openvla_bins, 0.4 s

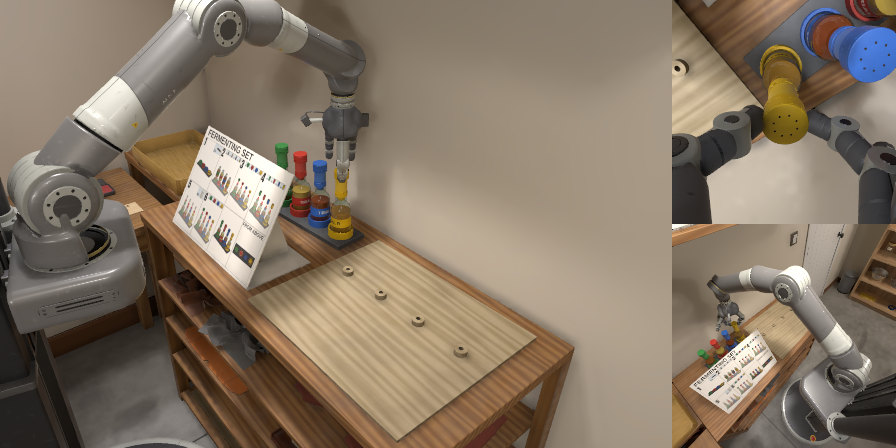R 15 -141 1397, -1 85 53, -3 -53 85, 29, tips 0 -27 174, 30 102 174, 0 26 177, -30 94 176. Base. Camera 796, 1 -86 -50

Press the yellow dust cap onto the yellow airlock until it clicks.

128 135 132 128 128 128 25 128 128 128 128 128 128 128 128 128 128 128 128 128 128 128
